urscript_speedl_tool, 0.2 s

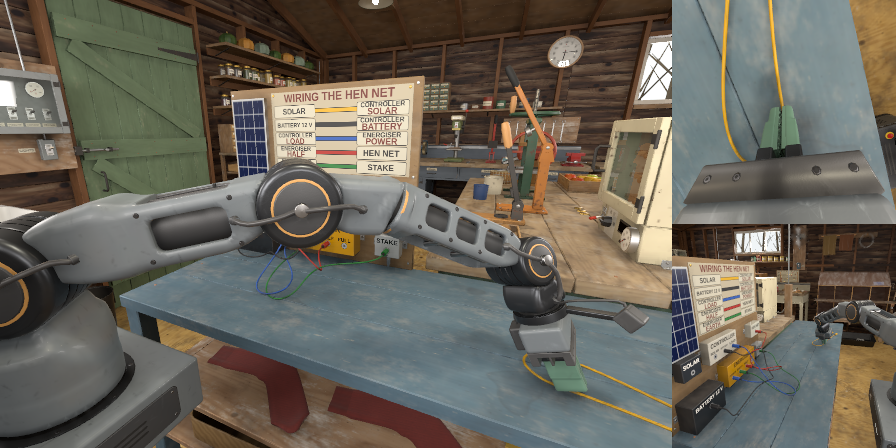R 340 355 389, 37 89 -27, -59 0 -81, 2. Base. Camera 375, 0 28 96, 100 1 0

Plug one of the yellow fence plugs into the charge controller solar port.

speedl(in_tool([-0.152, 0.026, -0.088, 0.00, 0.00, 0.00]), a=5)
rq_move(254)
set_base([0.000, 0.000, 0.00])
